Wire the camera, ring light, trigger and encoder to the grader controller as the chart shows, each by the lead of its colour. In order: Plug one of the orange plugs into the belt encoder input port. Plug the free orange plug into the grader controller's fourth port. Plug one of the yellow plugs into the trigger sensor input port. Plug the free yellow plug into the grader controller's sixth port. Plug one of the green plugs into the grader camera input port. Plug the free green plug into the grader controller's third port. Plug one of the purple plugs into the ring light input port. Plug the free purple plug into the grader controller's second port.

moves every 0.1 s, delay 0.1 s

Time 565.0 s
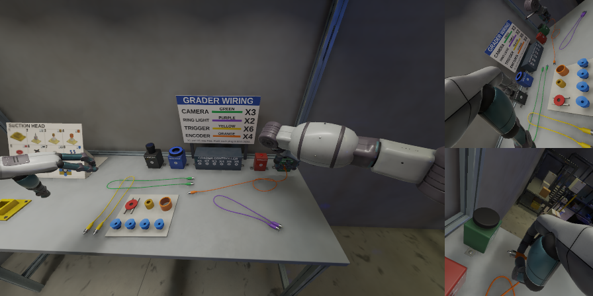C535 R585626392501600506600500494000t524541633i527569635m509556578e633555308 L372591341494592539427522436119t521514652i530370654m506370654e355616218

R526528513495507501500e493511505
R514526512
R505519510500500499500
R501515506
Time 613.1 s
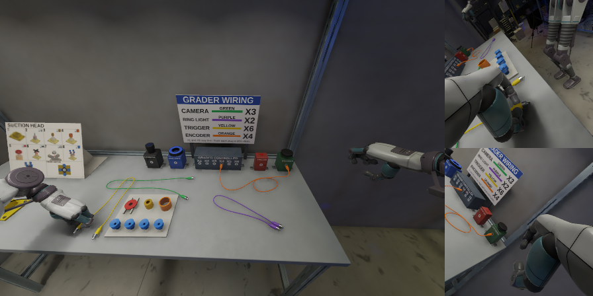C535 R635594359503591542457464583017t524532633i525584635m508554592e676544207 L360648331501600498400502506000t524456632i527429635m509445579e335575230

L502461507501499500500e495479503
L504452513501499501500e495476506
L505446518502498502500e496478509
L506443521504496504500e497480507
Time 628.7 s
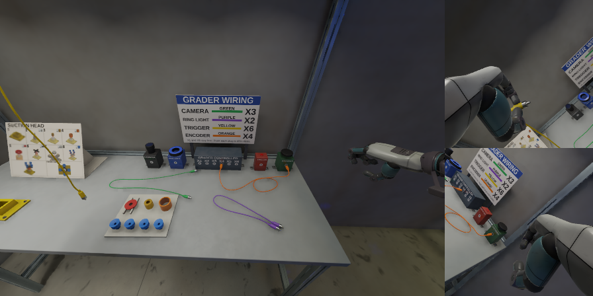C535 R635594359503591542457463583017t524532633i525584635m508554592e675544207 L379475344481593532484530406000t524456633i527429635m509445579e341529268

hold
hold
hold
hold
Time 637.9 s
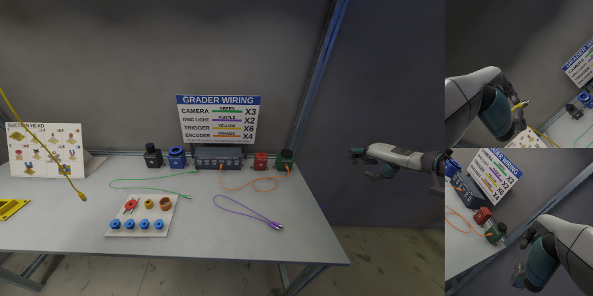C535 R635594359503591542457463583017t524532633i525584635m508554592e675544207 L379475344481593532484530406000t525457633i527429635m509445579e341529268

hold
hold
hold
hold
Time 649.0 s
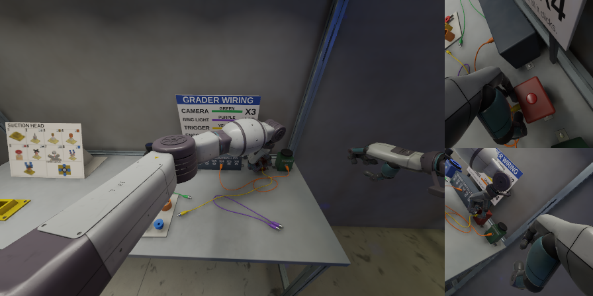C535 R635594359503591542457463583017t524532633i525584635m508554592e675545207 L557640406545589502589455507015t523467634i526418635m509446585e470565336

Lm500499505
R499500500 Lm499499503
R493501499 Lm499500502
R485503499499500499500 L500499500e500496501
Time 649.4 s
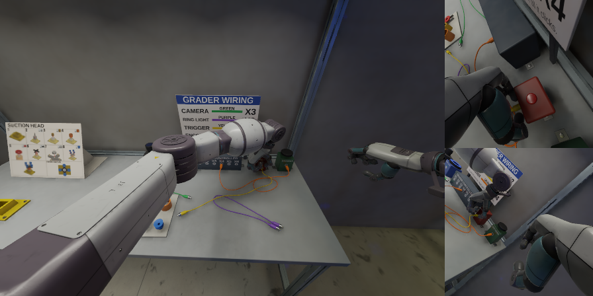C535 R634594359503591542457463583017t524532633i525584635m508554592e675545207 L557640406545589502589455507017t524468633i525416635m508446592e470565336

R473506498 L498493499m500500501e496493502
R462508497498500499500 L495486497e491492503
R450511495497500498500 L489478493e480490505
R441512495497500498500 L482472488e469487506
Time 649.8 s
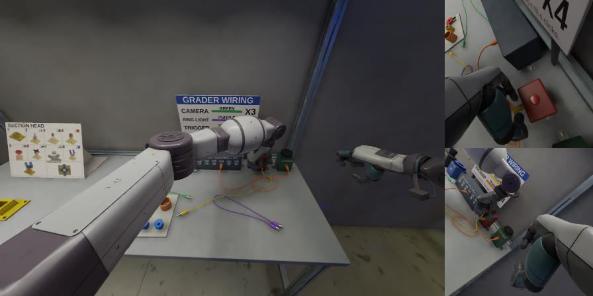C535 R621597358504592539457466583017t524532633i525584635m508554592e675544210 L555636405545589502589455507017t524468633i525416635m508446593e468562337

R437513495497500498500 L471468481503503502500
R437512495 L462467475507507504500
R437514494 L456470470509510505500
R437514493499499501500 L454472468511512506500e440477498
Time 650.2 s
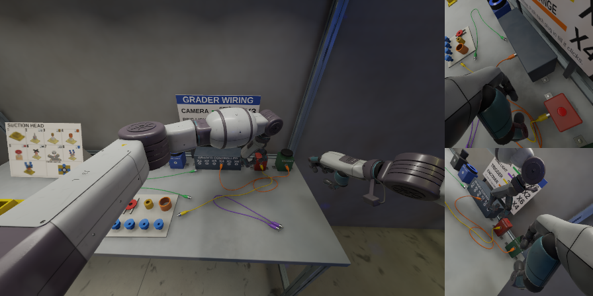C535 R596602355507593537456470585017t524532633i525584635m508554592e676543223 L543622396542590507591458498017t524468633i525415635m508446593e450556339

R438514493500499502500 L452475468512514508500e443474495
R439514494501499503500 L451476469512515509500e446474492
R438515494501499504500 L449480472512516510500e447476490
R438514494501498504500 L447480476512517511500e447474486
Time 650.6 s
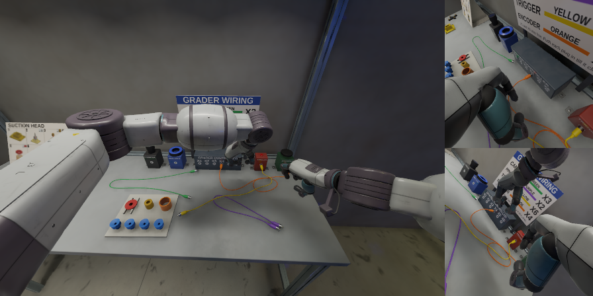C535 R569609353503593537456468584017t524532633i525584635m508554592e673544244 L522612383535592516592471473017t524468633i525415635m508446593e425546338

R438514494500498504500 L444483480511519512500e446475482
R439512494500498505500 L442483484511520512500e444475477
R439514494499499505500 L440489489510520513500e442480473
R439513495498499504500 L440489493510520513500e441482468
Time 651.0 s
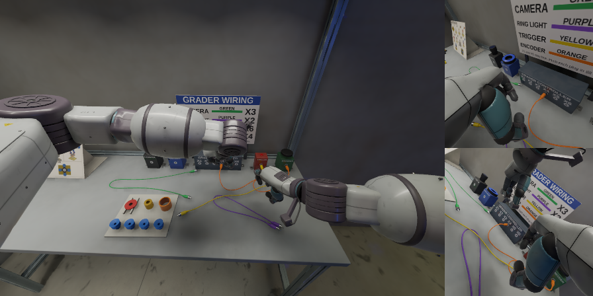C535 R542614351496593537457465583017t524532633i525584635m508554592e664550267 L498605375524594525583493444017t524468633i525415635m508446593e402535330

R438514495495499503500 L439491497509521513500e439484461
R438514496494499502500 L439493499507522513500e437488454
R437512496493499501500 L439493501506522513500e437492448
R438513496491499500500 L438494500506522512500e438497440
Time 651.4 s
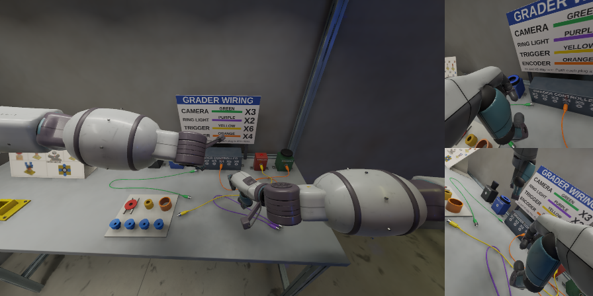C535 R515620349492595531457469585017t524532633i525584635m508554592e648558292 L472601374514594530560516422017t524468633i525415635m508446593e376529313

R438513496490499499500 L438494500505522511500e437502431
R438512496490499499500 L438492501504522511500e441505425
R438516495489499498500 L438494500504522511500e448511422
R440516497489499497500 L438493501504522511500e457514422
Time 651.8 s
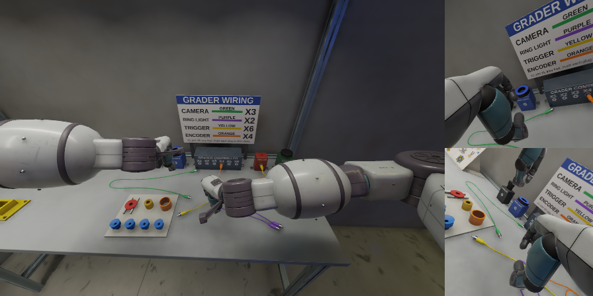C535 R489627346492598516456483588017t524532633i525584635m508554592e624562314 L446598374508594533527530409017t524468633i525415635m508446593e351529286

R446517497491499497500 L437493501503521510500e464517422
R455520497493500497500 L437493501503520509500e472519426
R470523498495500498500 L439494501503519508500
R482523499497500499500 L441493501503518508500
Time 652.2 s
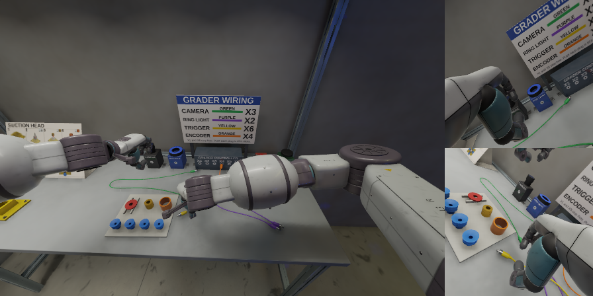C535 R468635345497600503455497589017t524532633i525584635m508554592e599566326 L420596374503593536493536407017t524468633i525415635m508446593e336535254

R493519499 L444493501502516507500
R499514500 L447493502502514506500
R501508501 L449493502502512506500
L452495501502510505500
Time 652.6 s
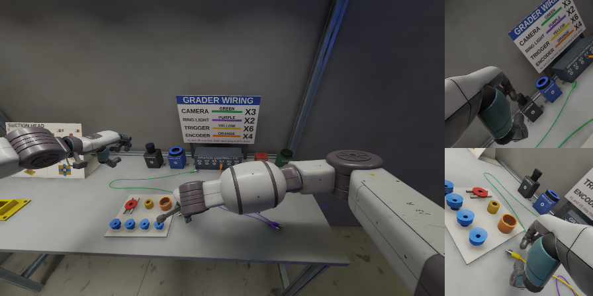C535 R464642344498600501455498589017t524532633i525584635m508554592e592571327 L396593374501592539469537413017t524468633i525415635m508446593e331543233

R500501500 L458495501502508504500
L465496501502507504500
L474497501501505503500
L483499500501503502500
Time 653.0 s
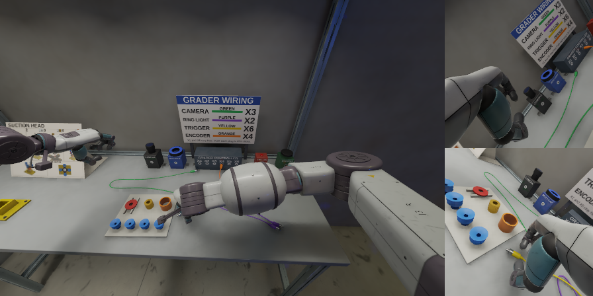C535 R465643344498600501455498589017t524532633i525584635m508554592e593572327 L379591374500591542457537418017t524468633i525415635m508446593e331546225

L490499500
hold
hold
hold
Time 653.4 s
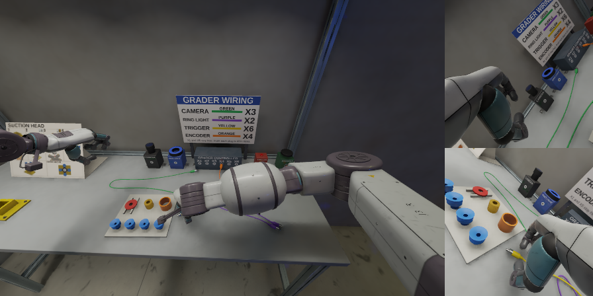C535 R465643344498600501455498589017t524532633i525584635m508554592e592572327 L375590374499591542455537419017t524468633i525415635m508446593e330546224

R499501501
R498502503
R498503504
R498503504
R498503503e498498502
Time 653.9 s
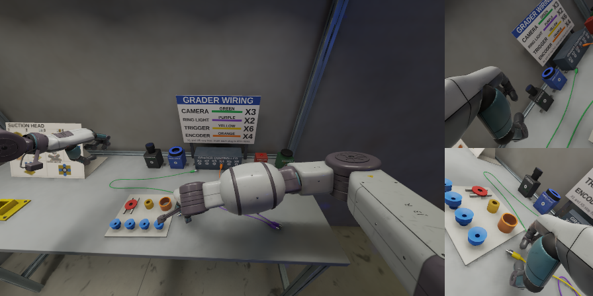C535 R464644345498600501455498589017t524532633i525584635m508554592e592573327 L375590374499591542455537419017t524468633i525415635m508446593e330546224

R498503503
R498504503
R498505502
R499506501
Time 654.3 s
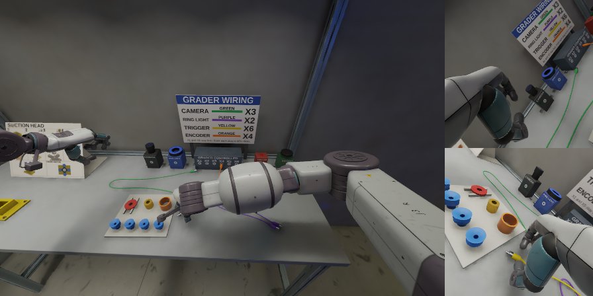C535 R463645347498600501455498589017t524532633i525584635m508554592e591572327 L375590374499591542455537419017t524468633i525415635m508446593e330546223

R500506501
R501505501
R500505500
R500505500
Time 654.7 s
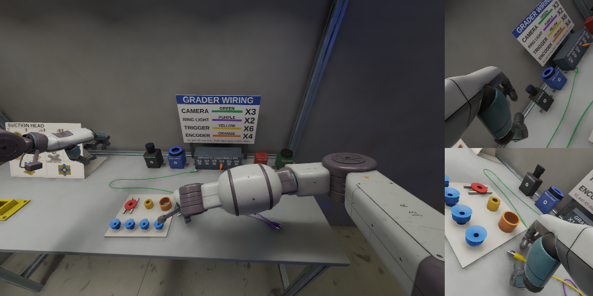C535 R463647347498600501455498589017t524532633i525584635m508554592e590574327 L375590374499591542455537419017t524468633i525415635m508446593e330546223

R500506500
R500506500
R500506500
R500500500
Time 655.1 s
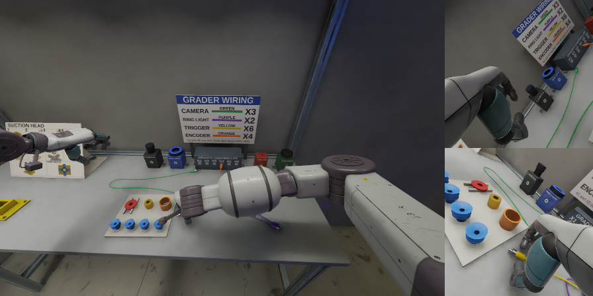C535 R463650347498600501455498589016t524532633i525584635m508554592e590576326 L375590374499591542455537419017t524468633i525415635m508446593e330546223

hold
hold
hold
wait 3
R500500500500499500500t500503500i500497500
